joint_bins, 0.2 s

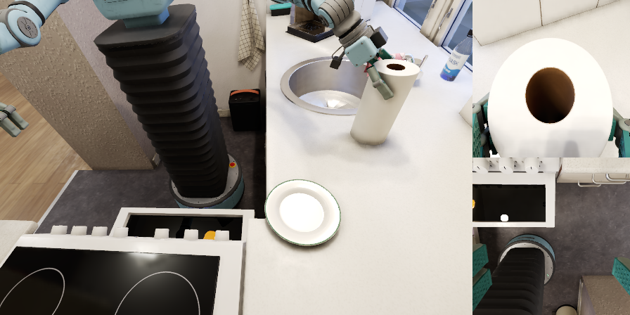R joints 70 0 45 0 -115 0, 552 -213 1126, 0 0 -100, 0 -100 0, 120. L joints 6 69 66 33 -57 54, 356 748 1070, 29 64 -71, 91 -42 0, 82. Torso joints 488. Camera 914 443 1419, -66 -15 -73, -9 99 -12

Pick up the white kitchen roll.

128 128 128 128 128 128 255 129 128 127 128 128 127 159 128
